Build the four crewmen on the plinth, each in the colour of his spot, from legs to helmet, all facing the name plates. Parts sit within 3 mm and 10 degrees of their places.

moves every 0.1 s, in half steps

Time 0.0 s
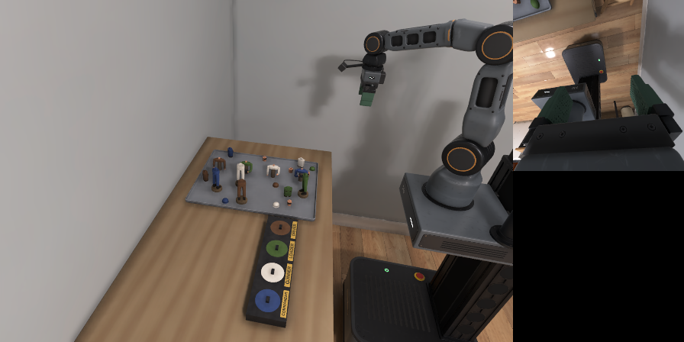C536 R601612517500600501523499597094e657547456

hold
B500500504
B500500515
B500500530
B500500545
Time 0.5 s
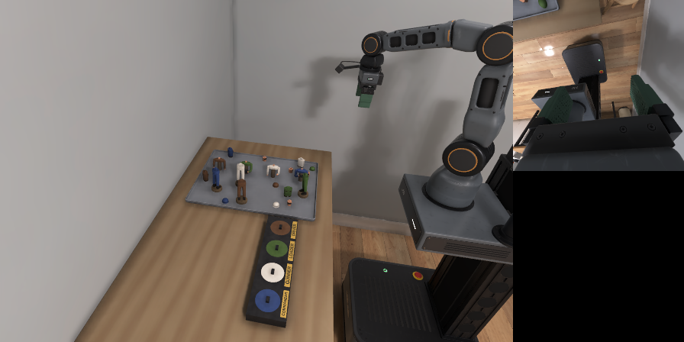C536 R598612514500600501518499598094e657547455

R498500498 B500500556
B500500564
B500500568
B500500571
B500500571
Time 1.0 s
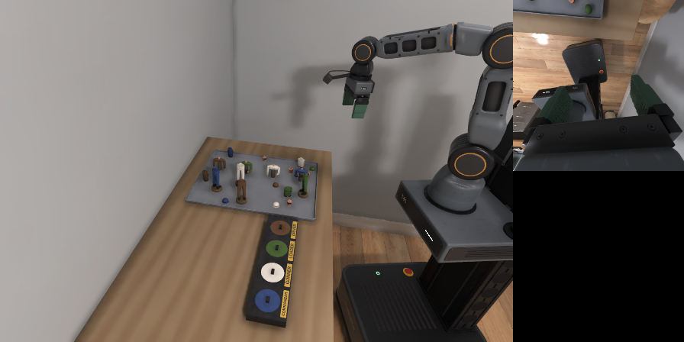C536 R582612490500600501491499600094e655547450

B500500568
B500500560
B500500550
B500500538
B500500525
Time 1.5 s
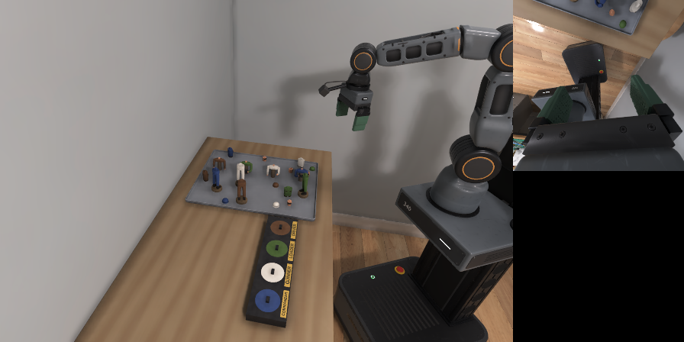C536 R575612470500600501472499596094e654547445

R500500502
B504500494
R500500502 B512500479
B521499464
B530499451
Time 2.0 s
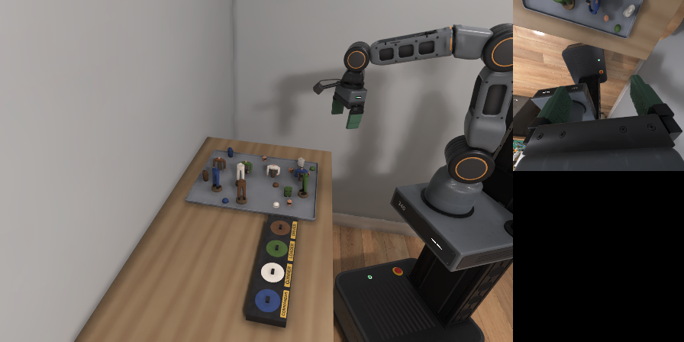C536 R571612475500600501478499598094e650547444

R500500502 B536498443
B540498436
R500500502 B543497430
B544497429
B544497431
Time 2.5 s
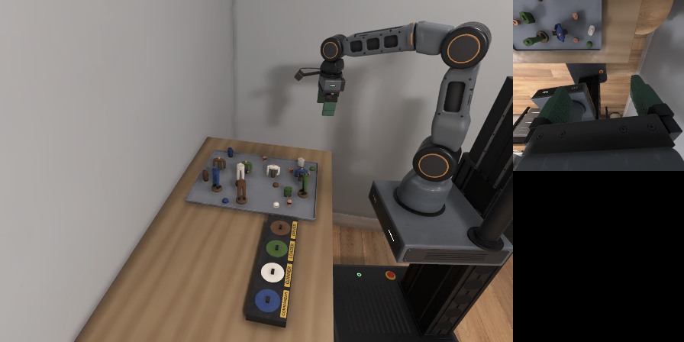C536 R560612498500600501504499600094e628547447

B540497437
B534498447
B528499458
B521499469
R500500498 B511499482
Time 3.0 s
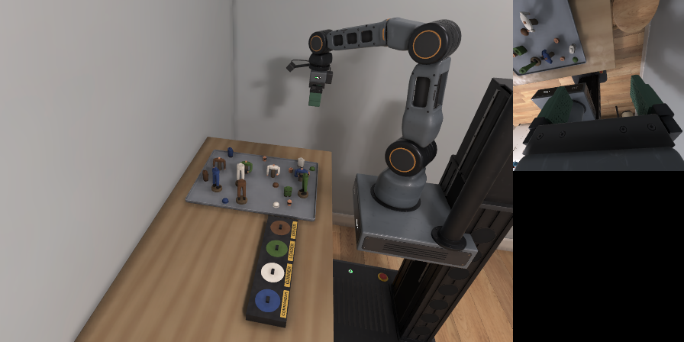C536 R555612515500600501521499598094e612547454

hold
hold
hold
hold
hold
hold
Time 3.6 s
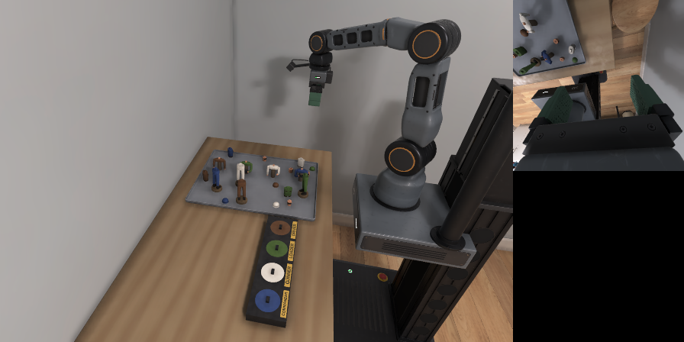C536 R555612515500600501521499598094e612547454

R486496490500504500460 B500500500
R469494479500508500460
R447502464500510500460
R426512452500514500500
R412520445500516500460
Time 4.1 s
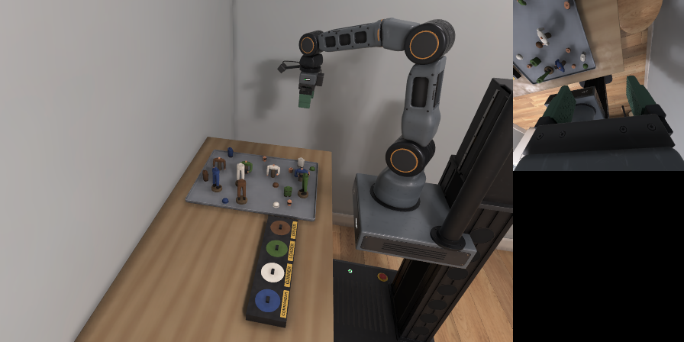C536 R544613507501600501529499596078e608548455

R408526439498516500460
R404530437498514502463
R404532437500512502500
R404534437500512500500
R406536437500512500500
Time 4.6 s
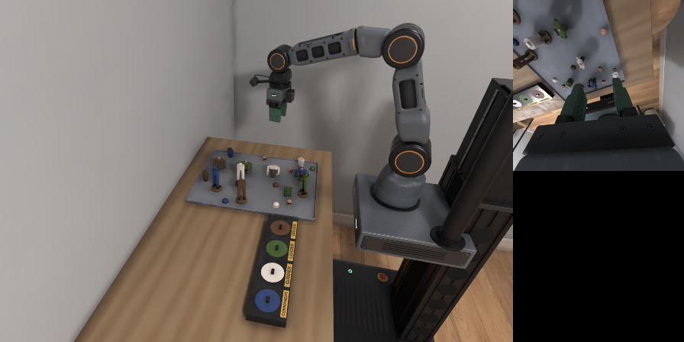C536 R518621490501600501542499591039e593552458

R406538439498512502500
R406538439498512502500
R406540439500512502500
R406542439500514502500
R408542439500514502500
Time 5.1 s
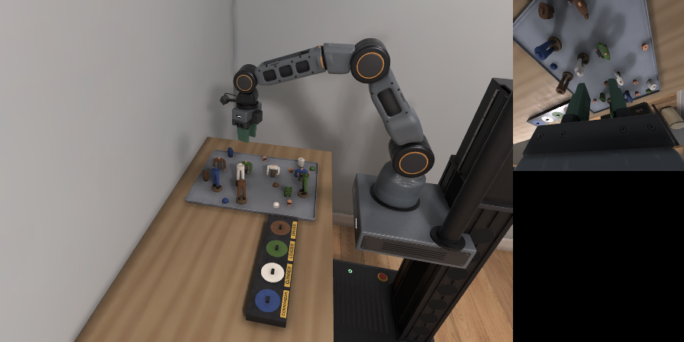C536 R492631472501600501553499585032e572562456

R408544441498514502500
R418544449498514502500
R431542456500514500500
R447538466500512500500
R463532479500508502500
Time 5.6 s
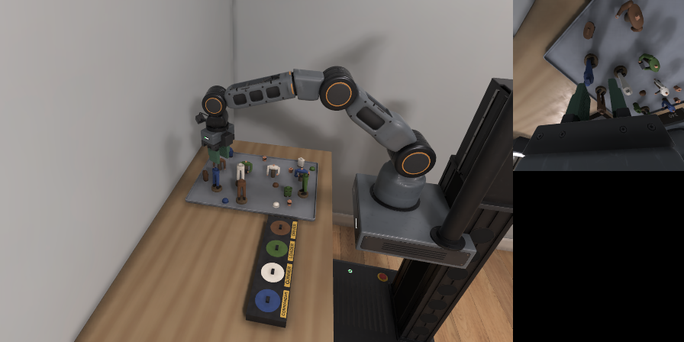C536 R472643459501600500563499578032e554580452

R482526491
R494520498
R500510500
hold
hold
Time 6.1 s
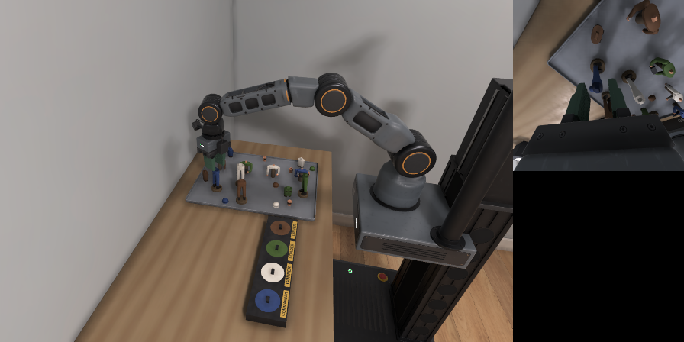C536 R469647457500600500564500577032e552583452

hold
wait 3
R500502498
R502504496500502500500
R502508494
R500508494
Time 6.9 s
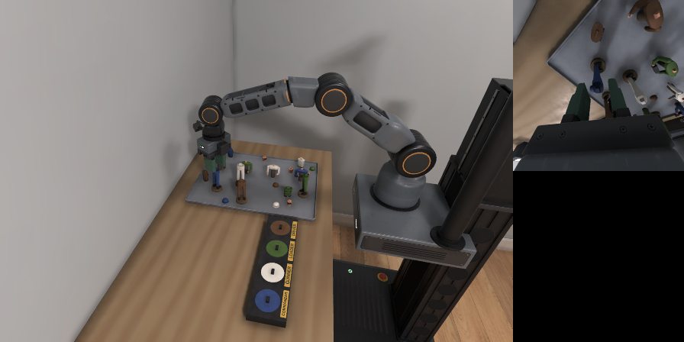C536 R470648456500600500565500576032e552583451

R500514498
R500518500
R502522500
R502524500
R500522500
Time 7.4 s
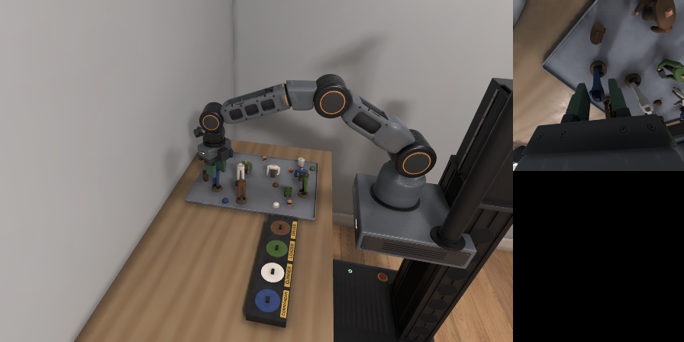C536 R470654456500600500565500576032e552584451

R500516500
R500510500
R500506500
R500504500
hold
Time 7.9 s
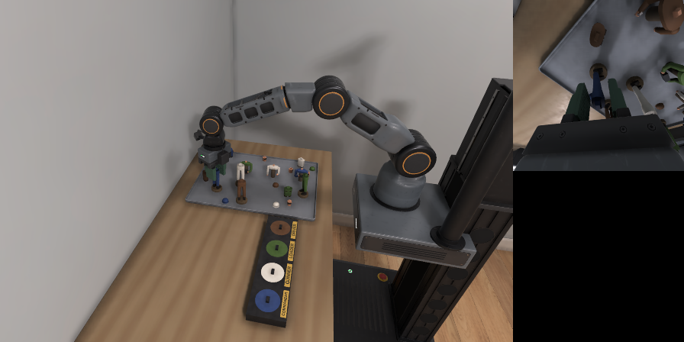C536 R470656456500600500565500576032e551585451

hold
R500500500500500500468
hold
hold
hold
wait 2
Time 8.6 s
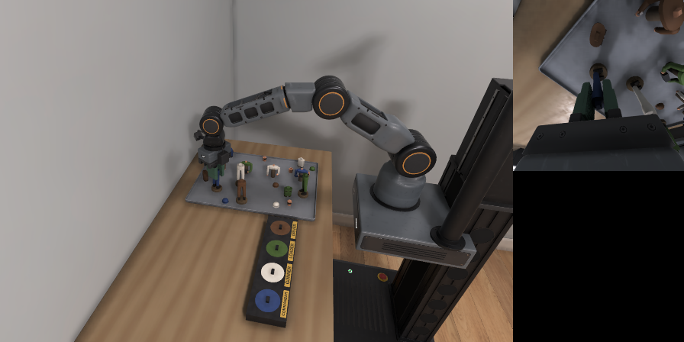C536 R470656456500600500565500576017e551585451

R500496500
R500480498
R502462492500504500500
R511450470500514500500
R522444441500524500500
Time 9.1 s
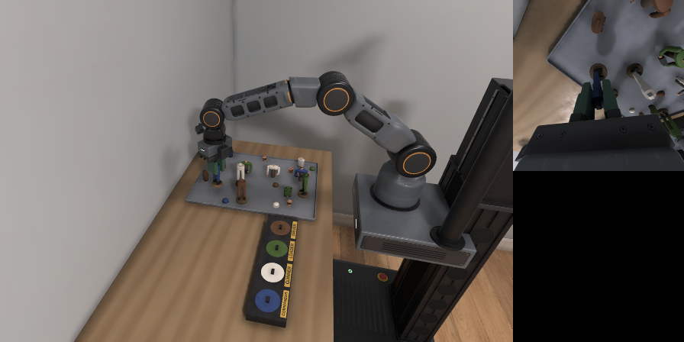C536 R471647451500600500570500571016e553581450

R531450417500530500500
R535462403500532498500
R537472395500530498500
R539478393500528500500
R541482393500528500500
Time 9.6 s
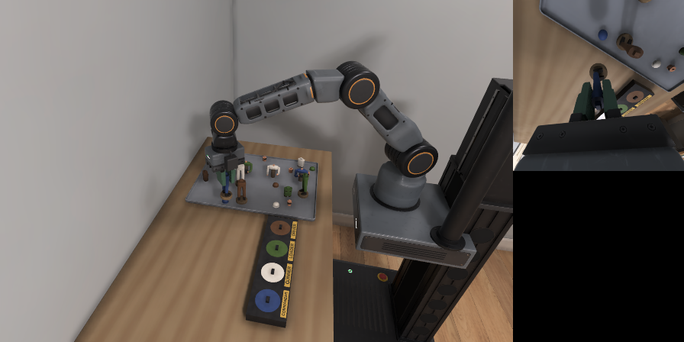C536 R482638423500600501588500548016e562571438

R539486393500526498500
R539492393498524498500
R539494391498524500500
R541496393500526500500
R541498391500526500500
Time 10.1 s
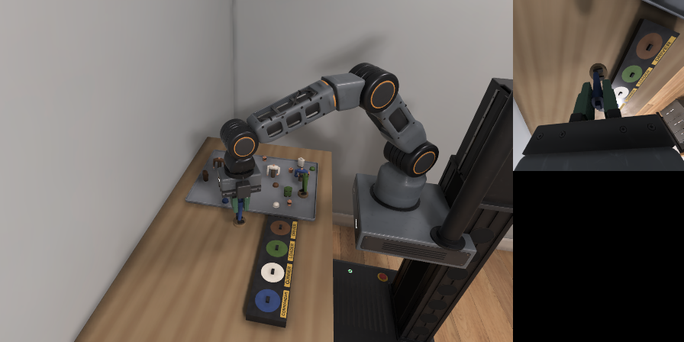C536 R493637393500600501597500525016e568568427

R541502391500526500500
R539506391500526500500
R539508391498528500500
R539512395498530500500
R537516403500532500500
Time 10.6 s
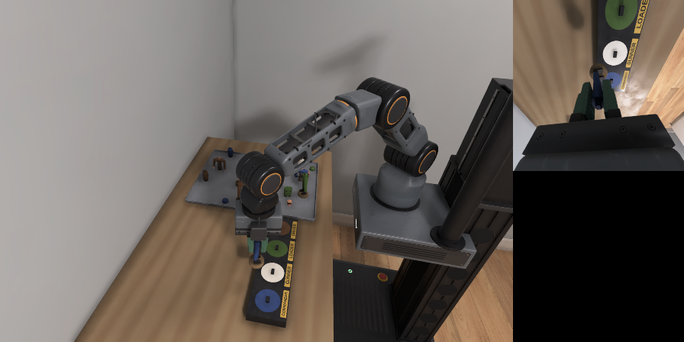C536 R504639363500600501600500498016e571572414

R531520413500530500500
R524526433500526500500
R519530453498520500500
R509526476498510500500
R502518494
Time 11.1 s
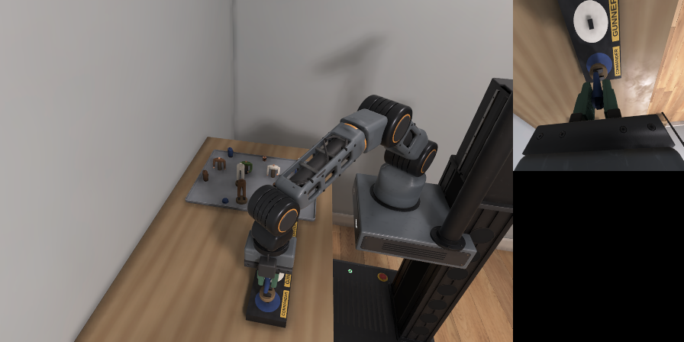C536 R509646349500600500598500480016e571579405

R500510500500500500500
hold
hold
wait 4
R502504502
R504510502
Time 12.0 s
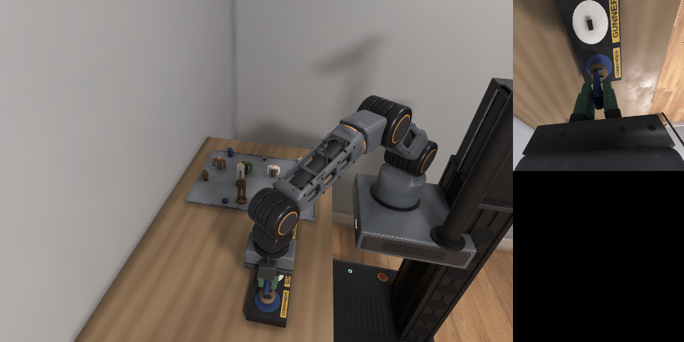C536 R510647349500600500598500480016e571579405

R504512502
R502512500
R500510500
R500510500
R500508502
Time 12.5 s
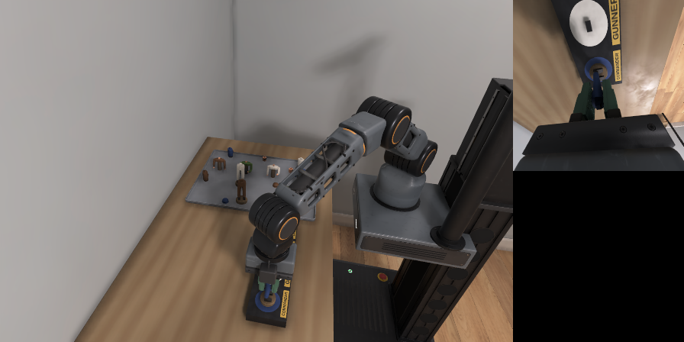C536 R510651349500600500598500480016e571580404

R500506502
R500506500
R500504500
hold
R500500500
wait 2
R500500500500500500516
hold
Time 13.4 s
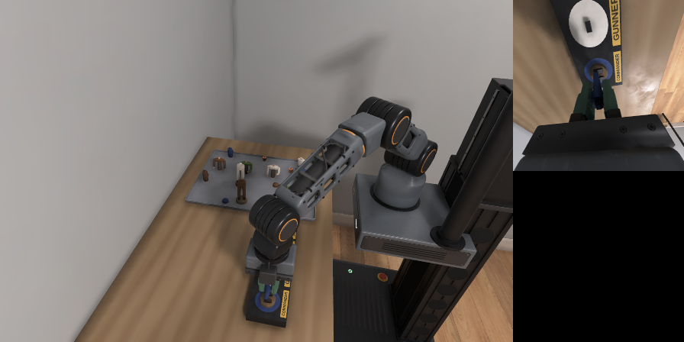C536 R510651349500600500598500480016e570580404

hold
hold
hold
hold
R500490500
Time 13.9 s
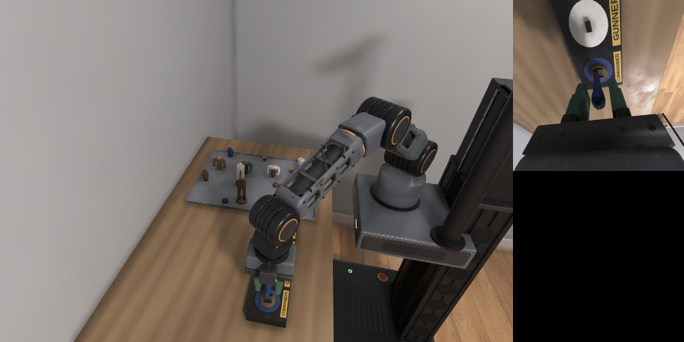C536 R510651349500600501598500480032e570580404

R500470500
R500454502
R500448504
R495452520500490500500
R491460546500474500500
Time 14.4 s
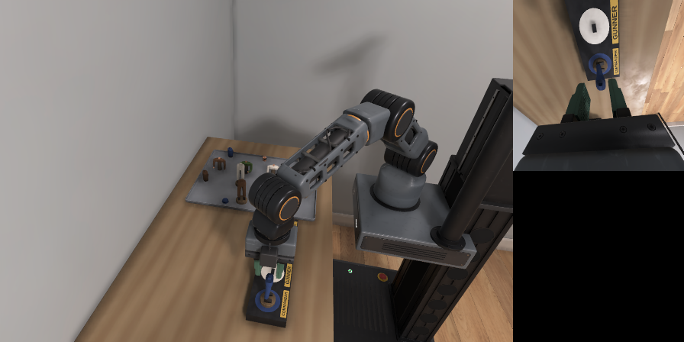C536 R509639353500600500599500486032e572576406

R486468574500462500500
R483474599500454500500
R482480613500454500500
R480486617500456500500
R480490615500460500500
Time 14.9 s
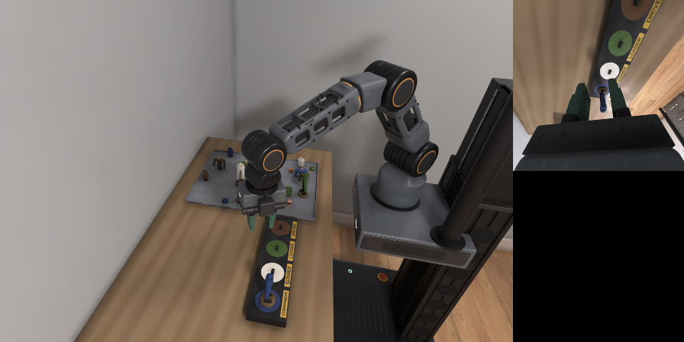C536 R504633381499600500596501528032e575565421

R480494617500462500500
R480496617500464500500
R480498617502464500500
R482500617502464500500
R480504619502464500500
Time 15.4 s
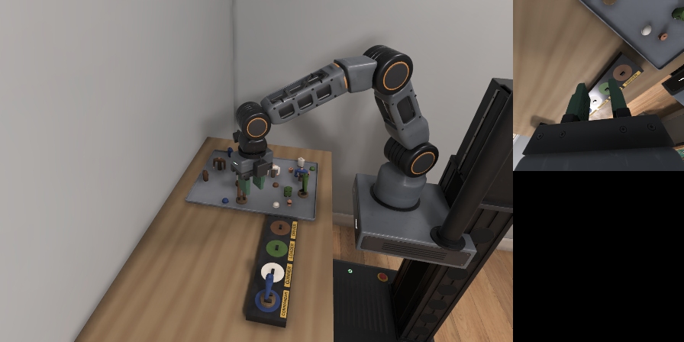C536 R499633414500600500581500559032e577560434

R480506619500464500500
R480508617500462500500
R480510615502462500500
R480516615502458500500
R481520609502456500500
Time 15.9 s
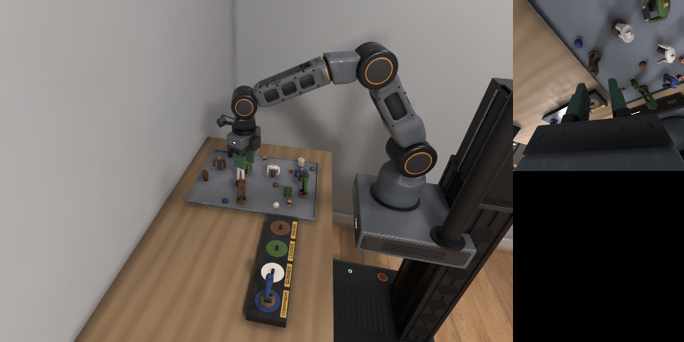C536 R493636446500600500553500585032e574561446

R483524601502454500500
R485530581500458500500
R490536558500468500500
R493534534502482502500
R498526512
